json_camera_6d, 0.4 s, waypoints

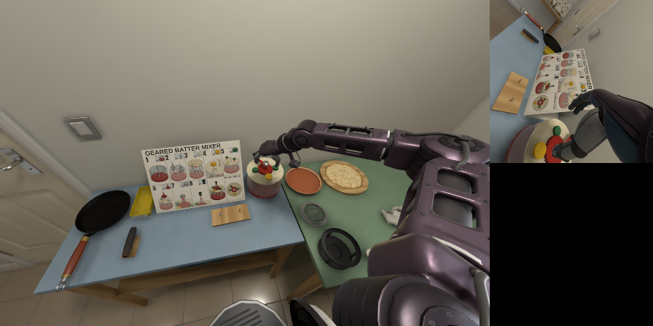R 82 -1 616, 5 54 84, -94 -26 22, 60, tips 12 3 104, 20 75 105, 6 75 105, -8 34 56, -18 32 50. Base. Head -21 44. Camera 705, 0 -72 -70
{"arm": {"position": [0.082, -0.001, 0.616], "rotation": [-0.341, 0.799, -0.495, -0.939, -0.263, 0.222], "gripper": 0.060, "thumb": [0.012, 0.003, 0.104], "index": [0.020, 0.075, 0.105], "middle": [0.006, 0.075, 0.105], "ring": [-0.008, 0.034, 0.056], "little": [-0.018, 0.032, 0.050]}, "base": [0.000, 0.000, 0.000], "head": [-0.363, 0.769]}

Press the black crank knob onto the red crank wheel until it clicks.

{"arm": {"position": [0.082, 0.003, 0.617], "rotation": [-0.339, 0.797, -0.500, -0.940, -0.260, 0.223], "gripper": 0.060, "thumb": [0.012, 0.003, 0.104], "index": [0.020, 0.076, 0.105], "middle": [0.006, 0.075, 0.105], "ring": [-0.008, 0.034, 0.055], "little": [-0.018, 0.032, 0.050]}, "base": [0.000, 0.000, 0.000], "head": [-0.363, 0.769]}
